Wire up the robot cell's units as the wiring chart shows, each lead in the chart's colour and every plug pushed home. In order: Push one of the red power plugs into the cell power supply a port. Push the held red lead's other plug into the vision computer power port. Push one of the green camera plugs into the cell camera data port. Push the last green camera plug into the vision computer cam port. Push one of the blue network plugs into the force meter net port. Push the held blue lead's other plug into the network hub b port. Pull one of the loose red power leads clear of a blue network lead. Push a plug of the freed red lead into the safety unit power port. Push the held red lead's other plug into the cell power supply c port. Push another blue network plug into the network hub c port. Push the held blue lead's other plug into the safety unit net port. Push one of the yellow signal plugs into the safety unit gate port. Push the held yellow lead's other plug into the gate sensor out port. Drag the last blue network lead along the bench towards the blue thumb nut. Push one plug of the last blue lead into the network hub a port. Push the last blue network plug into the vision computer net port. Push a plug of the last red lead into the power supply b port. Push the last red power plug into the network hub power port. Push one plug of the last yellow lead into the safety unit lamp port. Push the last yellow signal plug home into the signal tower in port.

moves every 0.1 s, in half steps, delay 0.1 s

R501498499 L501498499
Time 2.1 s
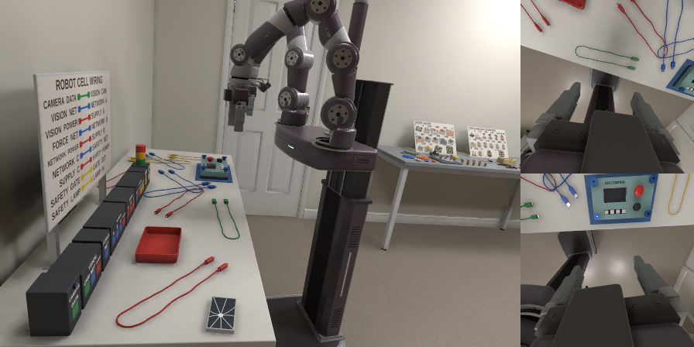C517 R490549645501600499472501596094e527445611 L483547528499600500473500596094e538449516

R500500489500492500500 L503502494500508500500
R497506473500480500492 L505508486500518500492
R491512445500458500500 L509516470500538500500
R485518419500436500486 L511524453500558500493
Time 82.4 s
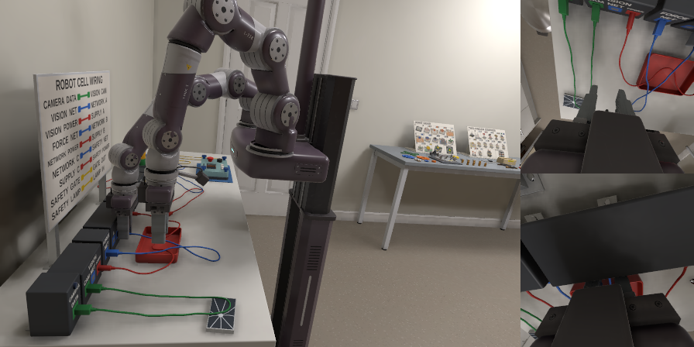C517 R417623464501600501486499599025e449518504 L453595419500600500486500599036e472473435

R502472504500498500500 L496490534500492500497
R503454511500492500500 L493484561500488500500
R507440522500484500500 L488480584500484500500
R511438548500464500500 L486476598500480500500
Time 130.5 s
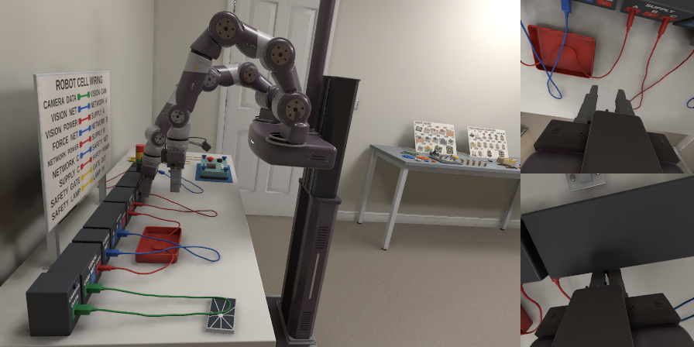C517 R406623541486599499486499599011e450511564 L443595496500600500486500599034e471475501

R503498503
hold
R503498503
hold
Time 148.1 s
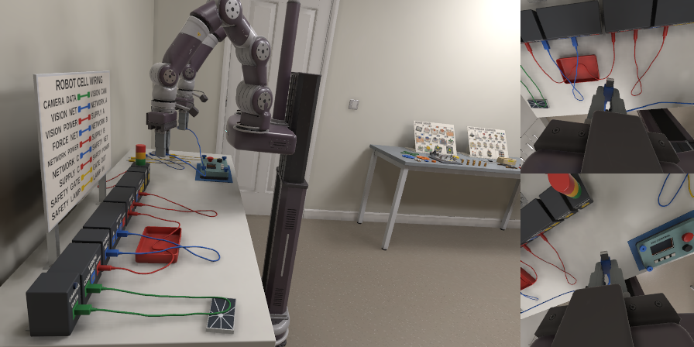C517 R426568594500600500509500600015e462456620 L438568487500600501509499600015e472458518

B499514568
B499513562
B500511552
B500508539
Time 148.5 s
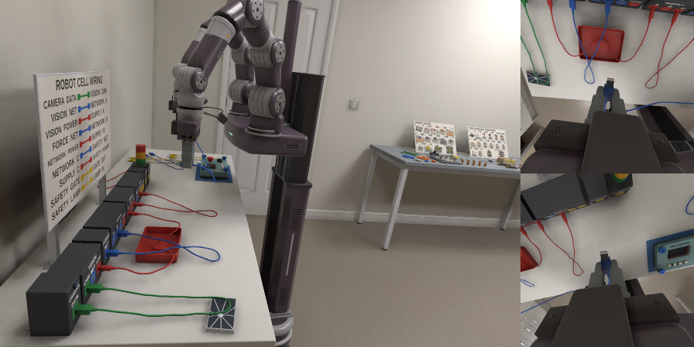C517 R429567573500600500491500600015e459456605 L461568470499600501491499600015e488458507

B500504523
hold
hold
hold
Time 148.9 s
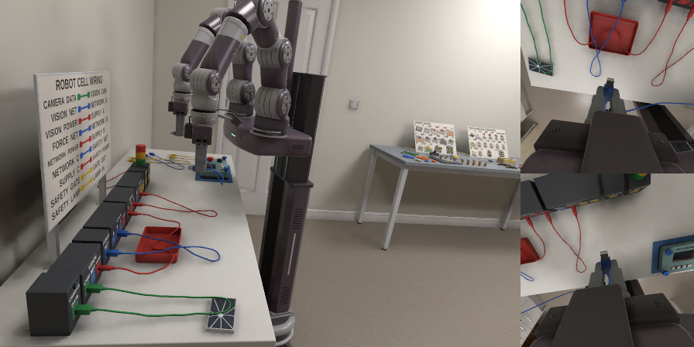C517 R429568569500600500487500599015e459456602 L465568468500600501487499599015e491458505

hold
hold
L501498501
hold
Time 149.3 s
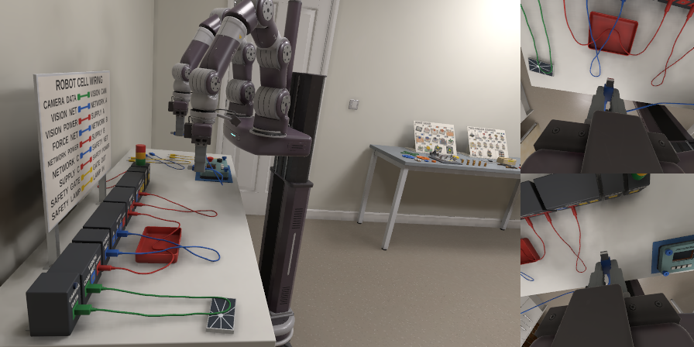C517 R430568568500600500487500599015e459456602 L465568467500600501487499599015e491458505

R499504501 L497502506
R497514492 L486514506
R493532475 L471530508
R485554454 L451552512
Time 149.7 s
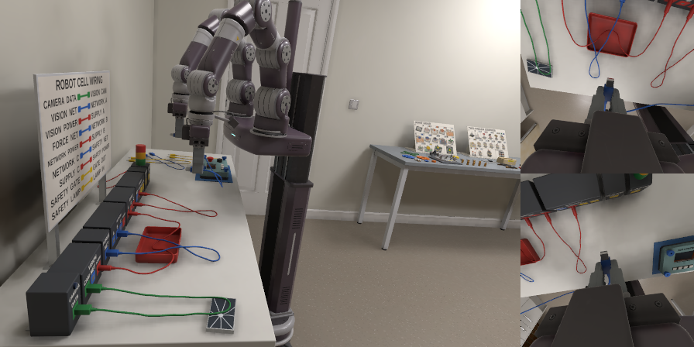C517 R429571566500600501487499599015e456459598 L462571468500600501487499599015e488461504

R479572440 L434572513
R476582432 L426582516
R476584429 L423582519
R479584432 L423582519
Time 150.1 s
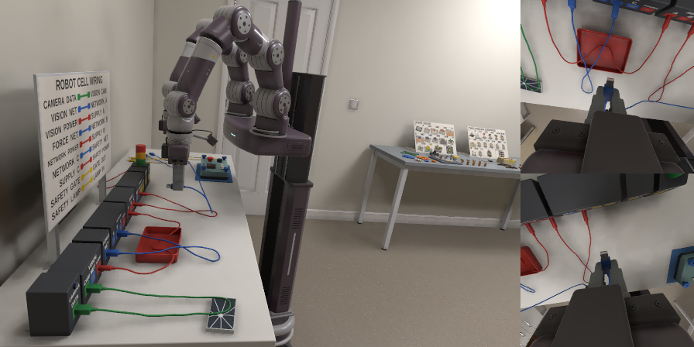C517 R424589551500600502487498599015e448474583 L446589471501600501487499599015e473473498

R480584433 L426582519
R480584433 L426582519
R478580439 L430578517497498503500
R477572454 L441570511
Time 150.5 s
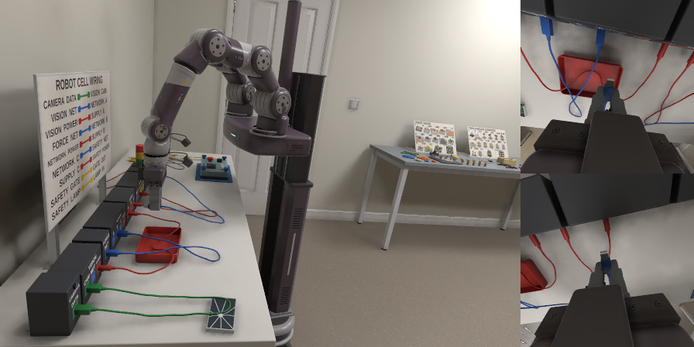C517 R419607537500600502487498599015e442493570 L430607474501600500486500599015e459491497

R478562471 L455560508
R481548485 L469550504
R484538496497498500500 L480540501
R489526500 L487526499
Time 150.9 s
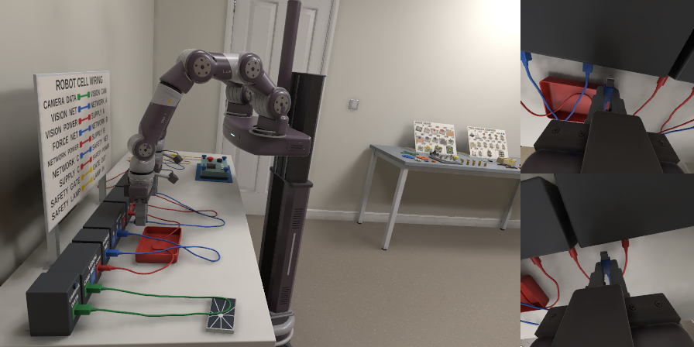C517 R415619533500600501486499599015e439505567 L423619475500600500486500599015e454503496

R493514502 L492514500
R496504502
hold
L503498503
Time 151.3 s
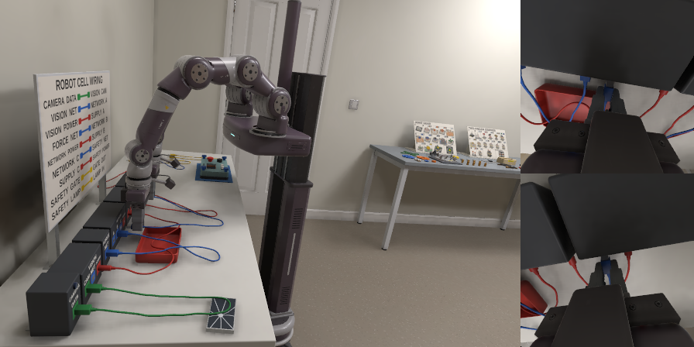C517 R414621532500600500486500599015e438508567 L421621475500600500486500599015e453505496

hold
hold
R499502501 L496498502
R496506502501500499500 L492500500
R492508503 L487502499
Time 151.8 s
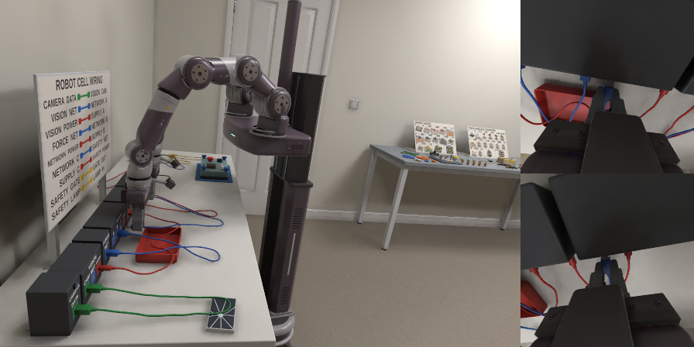C517 R413622532500600500486500599015e437509567 L421621474500600500486500599015e452506496

R490508502 L483502498500500500500
R489504500500500500500 L483500498
R486500501 L484498499
R489498500 L489498500
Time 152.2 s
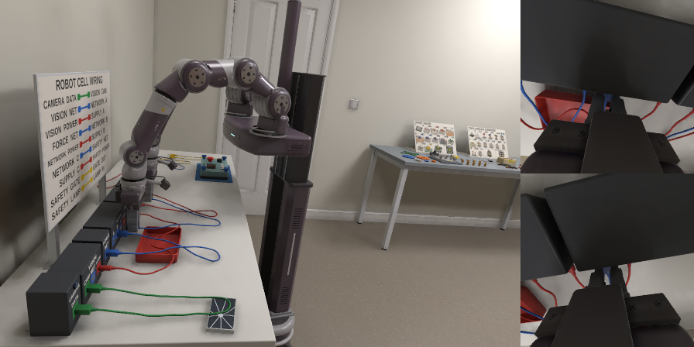C517 R411623532501600501486499599015e436511567 L417622474500600500486500599015e451508497

R490498502 L492498500
L492498500
hold
hold
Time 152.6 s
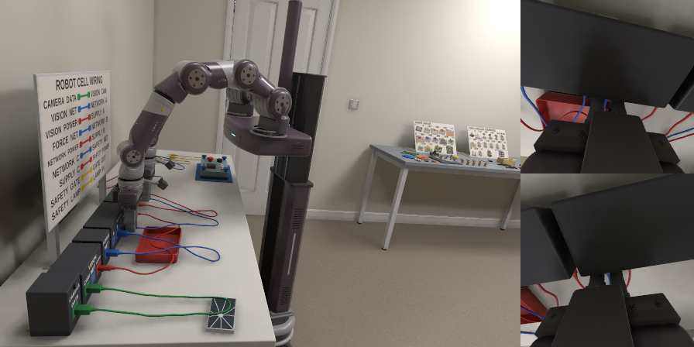C517 R410623532502600501486499599015e435512567 L416622473500600500486500599015e451509497

hold
R489498500 L489498500
R484498499 L484498499
R482500499 L483498501
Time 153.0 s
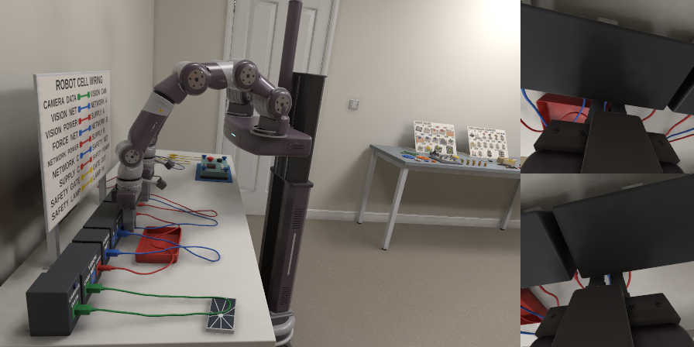C517 R409623532502600501486499599015e435512567 L415622473501600500486500599015e450510497

R479500500 L477498498
R474500498 L474498498
R474500498 L473498497
R484500499 L484498499
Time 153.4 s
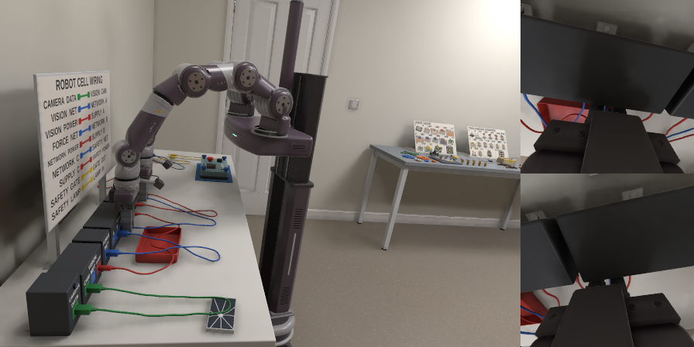C517 R408623532503600502485499599015e434514567 L414622473502600501485500599015e449511497

R492500500 L492498500
R499500501 L497498500
R503500503 L503498503
R503500503 L503498503
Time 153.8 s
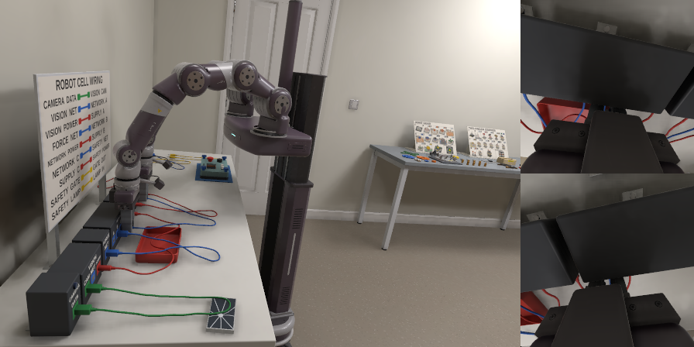C517 R408623532502600501486499599015e434513567 L414622473500600500486500599015e450510497

hold
hold
L500498503
R500500503500500500510 L497498503500502500510
hold
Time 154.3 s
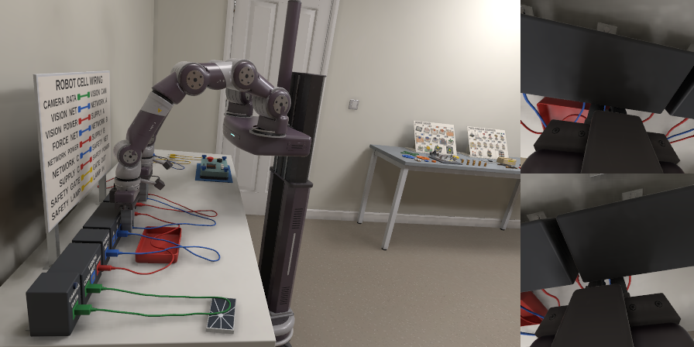C517 R408623532501600501486499599015e434512567 L414622473500600500486500599015e450510497

R499500501 L499498501500500500500
hold
R501494501 L501494501
R503484503 L503484503
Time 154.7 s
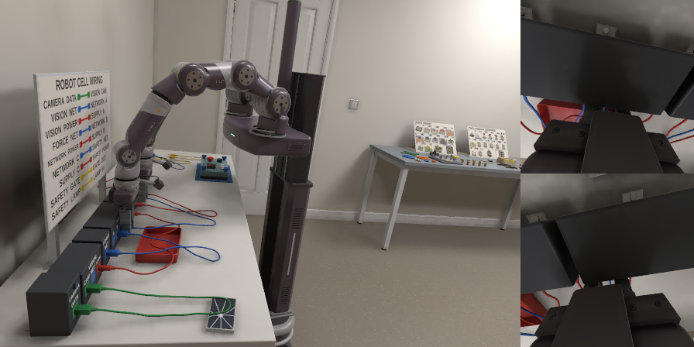C517 R407623532501600501486499599025e434512567 L414622473500600500486500599025e450510497

R502470504 L502470504
R502452513 L503452511
R501438525500498500503 L507440525500498500503
R504438552500496500500 L514440550500494500500
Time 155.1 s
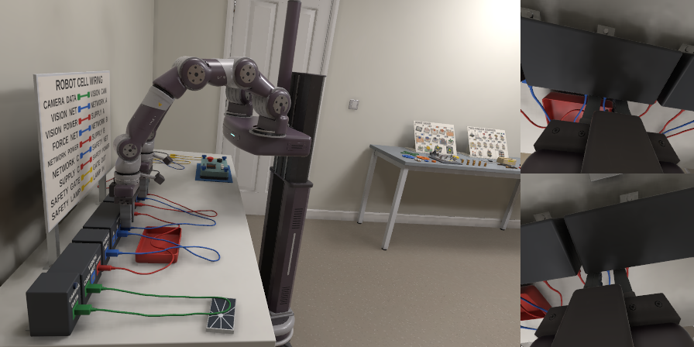C517 R408616533501600501486499599025e435503570 L414614474500600500486500599026e452501499

R506446579500494500500 L520446576501492499500
R507454599500492500500 L524454595501492499500
R508460610503490500500 L526458605501490499500
R506462614503490500500 L527462609501488499500
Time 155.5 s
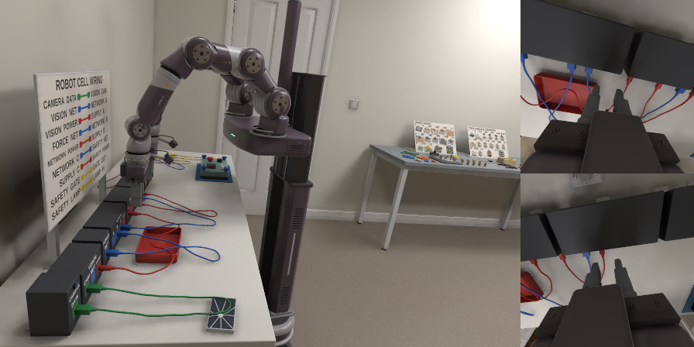C517 R409605550501600500480500598028e435488581 L418604491499600500480500598028e454487510

R508462613503492500503 L527464609501488499503
R508462613503492500500 L529464608501490499500
R509462614501492499500 L529462608501490499503
R509462614501492499500 L527462609501490499500
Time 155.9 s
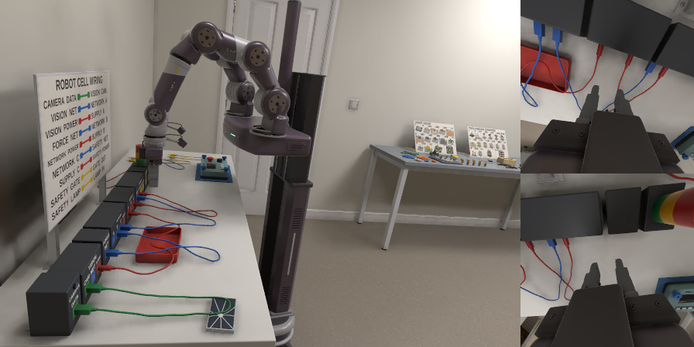C517 R410596574500600500474500596031e436476596 L424596514500600500472500596032e457476525

R508462613501490501503 L527462609501490499500
R508460613503490500500 L529464608501488499500
R508460613503492500500 L530464606503488500503
R507464607503492500500 L528466602503490500500
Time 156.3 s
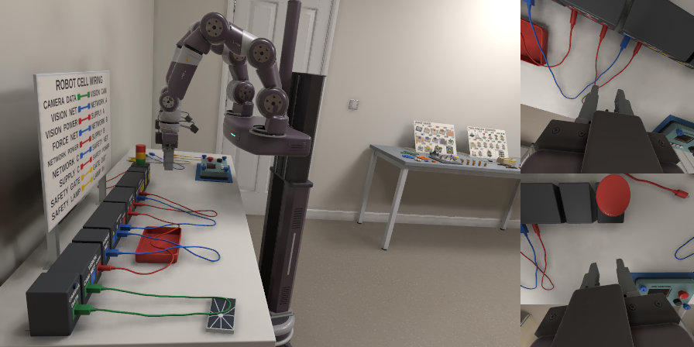C517 R411588598500600499467501594034e439466612 L429588538500600499464501593035e464468540

R508466597503492500500 L525468594501490499500
R507474575503494500500 L519476571
R505484551503496500503 L512484546503496500500
R502492524 L505492521
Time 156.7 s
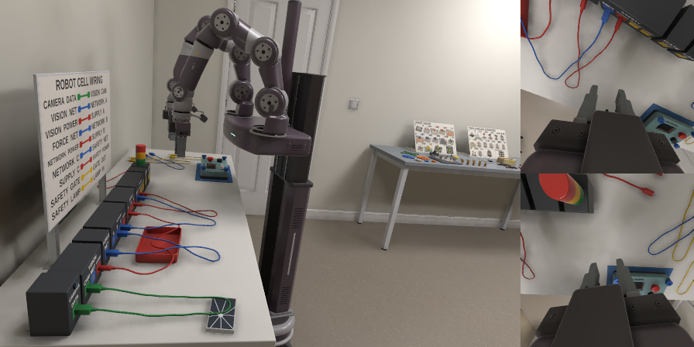C517 R412582617500600499462501592035e443462622 L433582556499600499458501591035e469465548

L503496506
R501498499503500500500
hold
L503500500
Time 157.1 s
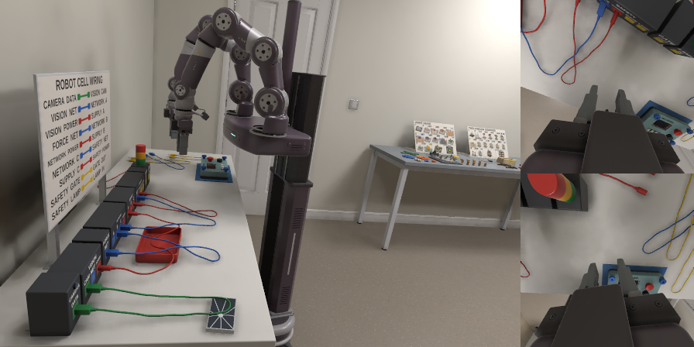C517 R412581618500600500462500592037e443462622 L434581557500600500458500591035e469465548

hold
hold
R503498500
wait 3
R503498497 L503498497
R504498496 L504498496
hold
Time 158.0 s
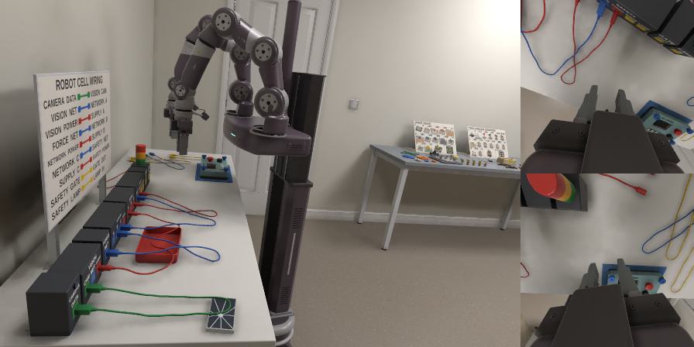C517 R412581618500600500462500592037e443461622 L434581557500600500458500591035e469465548

hold
hold
B500498500
B501491497
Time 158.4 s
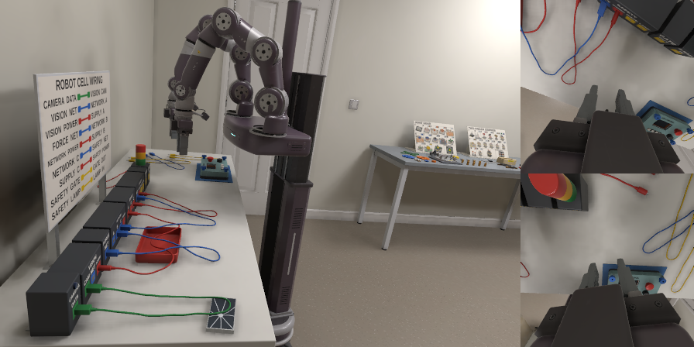C517 R412581618500600500462500592037e443461622 L434581557500600500458500591035e469465548

R501498501 B502480494
B503469490
B504460487
B505452485
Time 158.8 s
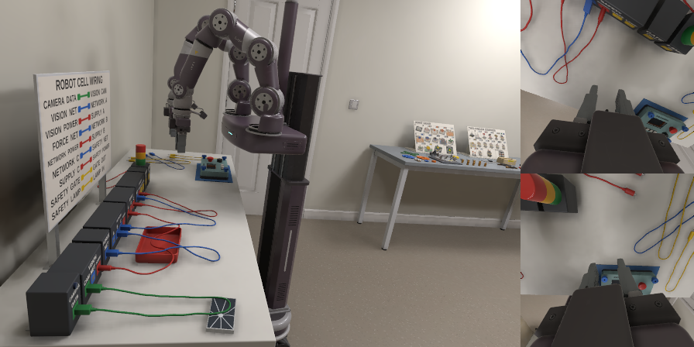C517 R408581632500600500464500593037e439461635 L428581570500600500461499592035e463465561

B506446483
B506440481
B506436479
B506434478
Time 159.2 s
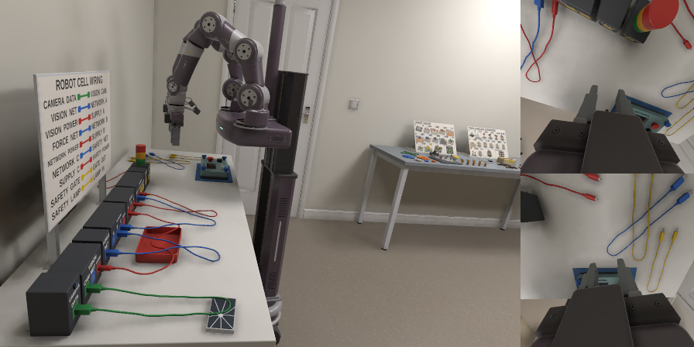C517 R400581661500600500470500595037e431461662 L416581598500600500466500594035e450464587

B506434479
B506435479
B506438480
B505443482
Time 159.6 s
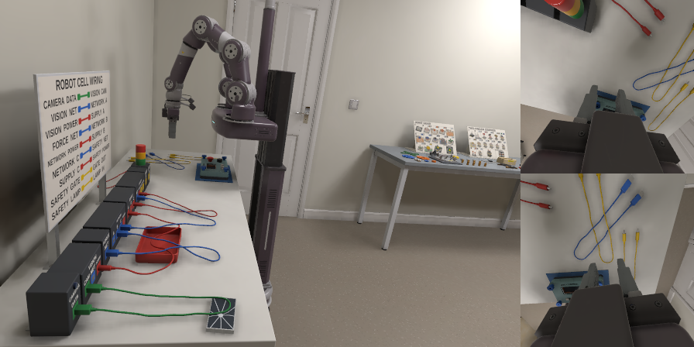C517 R392581698500600500477500597037e424461693 L404581634500600500473500596035e439464616

B505449484
B504457486
B503466489
B503475492
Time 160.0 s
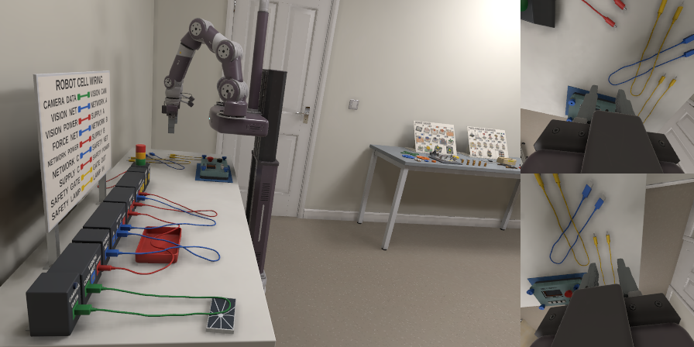C517 R389581717500600500480500598037e421461714 L399581653500600500476500597035e432464637

B502486495
hold
hold
hold
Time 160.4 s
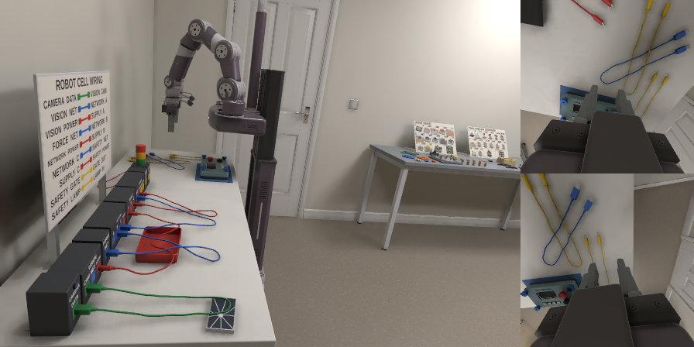C517 R389581720500600500481500598037e420461718 L398581656500600500477500597035e431464641

hold
hold
hold
hold
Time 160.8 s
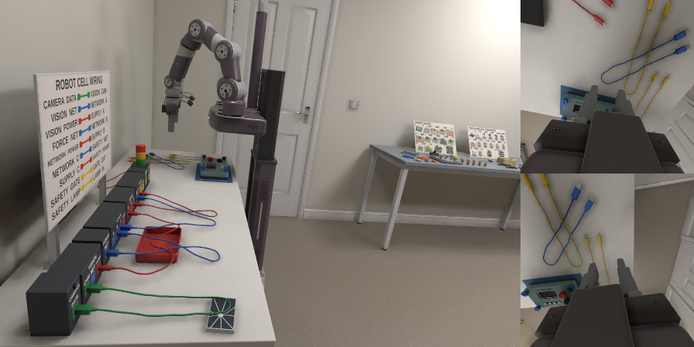C517 R389581721500600500481500598037e420461718 L398581656500600500477500597035e431465641

hold
R491502492 L489508500
R474508487 L471518506
R451518477 L444534511
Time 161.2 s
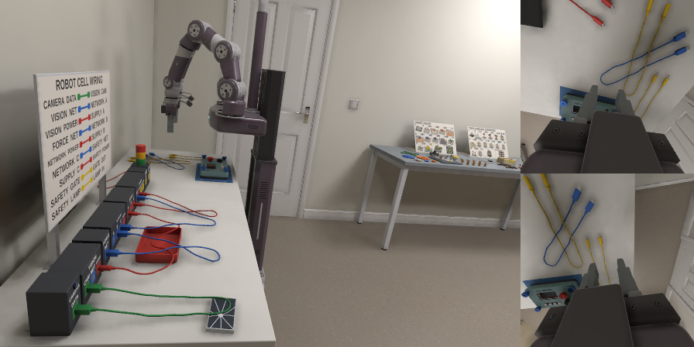C517 R386582719500600500481500598037e418463718 L395583657500600500477500597035e428467642

R429526468 L421548515
R415530460 L410556518
R409532457 L403558520
R410530456 L405560518
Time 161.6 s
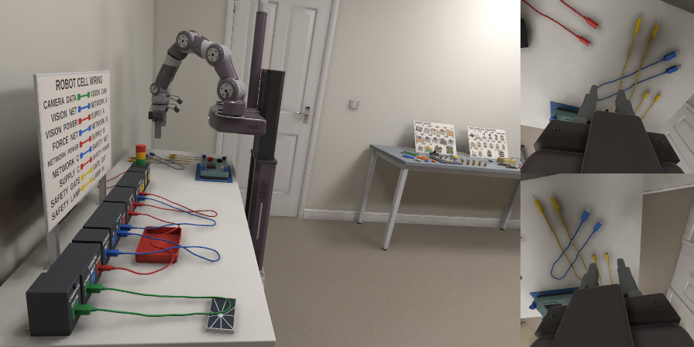C517 R369589711501600501481500598037e405472713 L376595661501600500477500597035e414482645

R412530457 L406560520
R415530460 L407560518
R423526462 L414560516
R442518471 L437558513
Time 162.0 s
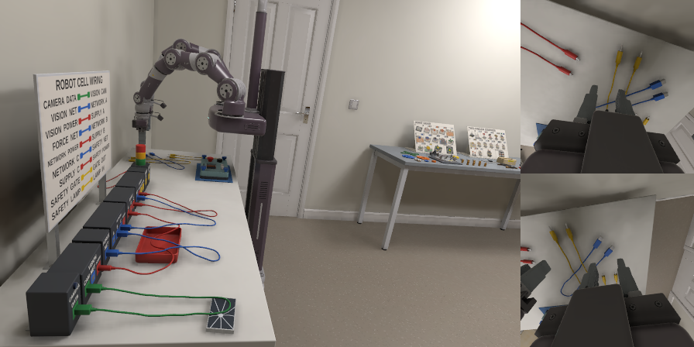C517 R350596703501600501481500598037e394485708 L356609665501600500477501597035e402503648

R464510480 L461554507
R484504491 L483540504
L496526502
L501512501
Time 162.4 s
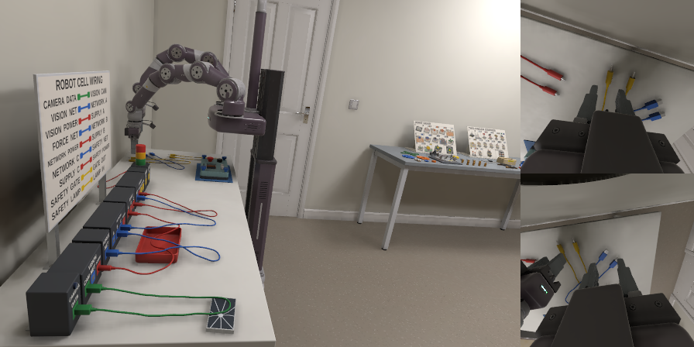C517 R345598700501600500481500598037e392488707 L350618666500600500477500597035e399514648

hold
L501498499
hold
L501500499
L500508497
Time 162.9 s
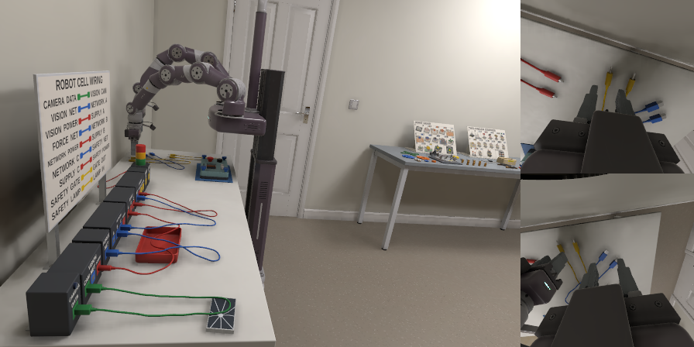C517 R345598700500600500481500598037e392488707 L350619666500600500477500597035e399515648

L497518497
L496526499
L493530499500500500500
L497530497
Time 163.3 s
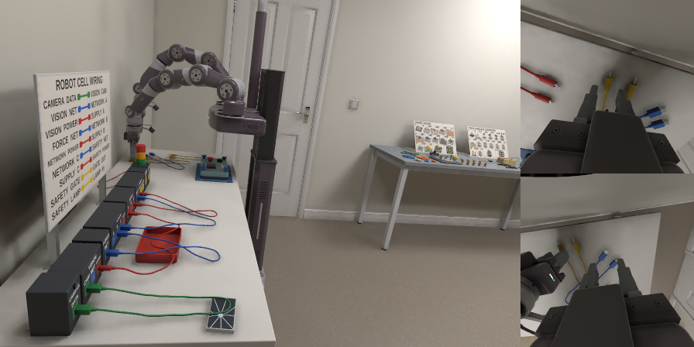C517 R345598700500600500481500598037e392488707 L349624666500600500477500597035e398522648

L501524499
L503516500
L501510499
hold
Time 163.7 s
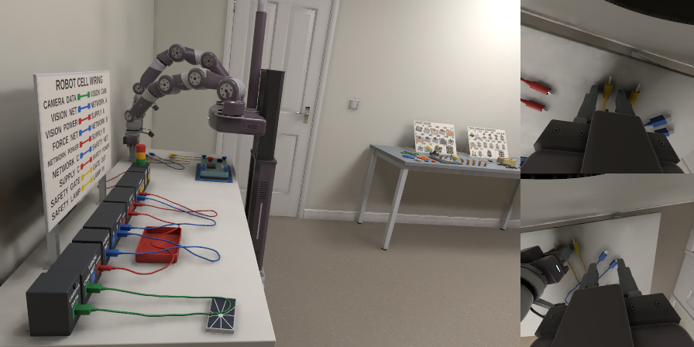C517 R345598701500600500481500598037e392488707 L348629666500600500477500597035e398526648

hold
L503498500500500500465
hold
hold
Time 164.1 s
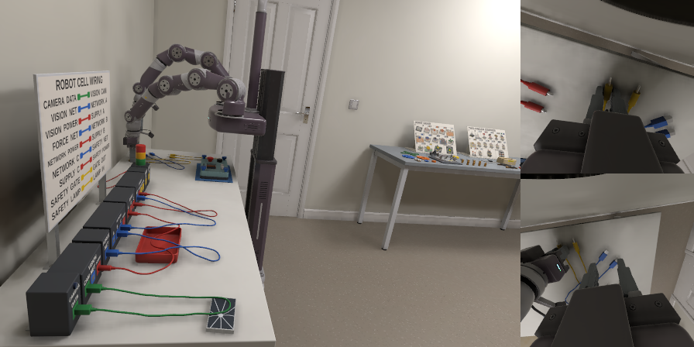C517 R345598700500600500481500598037e392488707 L348629666500600500477500597011e398526648

hold
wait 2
L503484497
R503498497 L505468494
R504504487 L516456477
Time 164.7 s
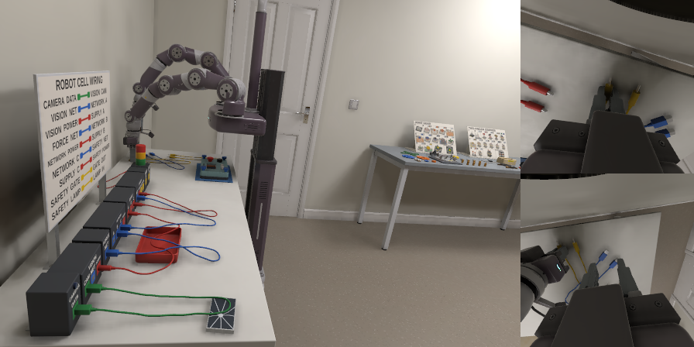C517 R345598700500600500481500598037e392488707 L348627665500600500477500597011e398523648

R505514474 L529452456
R505526453 L545464430
R507538436 L554478414
R508548426 L548488427
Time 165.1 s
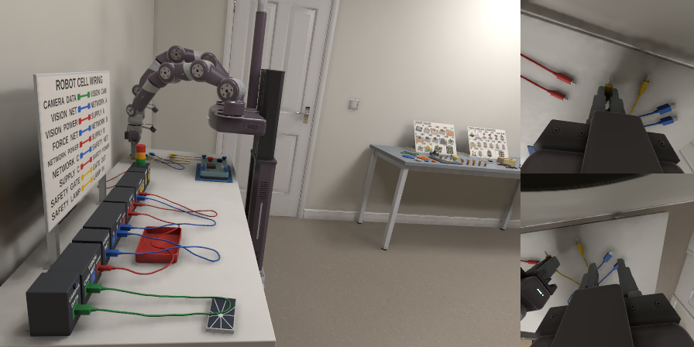C517 R346602693500600500481500598037e390493701 L355619654499600500477500597011e400507641

R508552426 L533492452
R507550442 L517496475
R505544459
R503532479 L503498500500500500500
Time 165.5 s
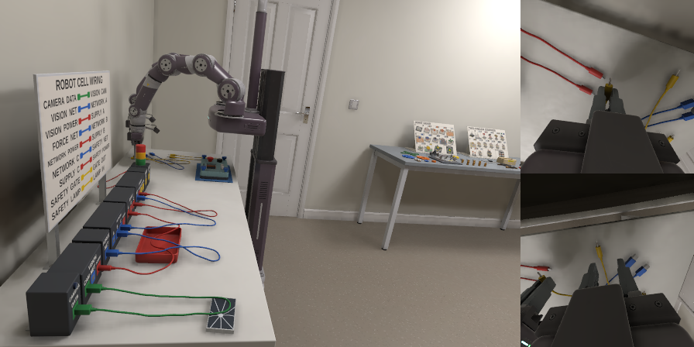C517 R347613680501600501481499598037e389503693 L361618645500600500477500597011e401504637

R502520491
R503508497
R503502500
hold
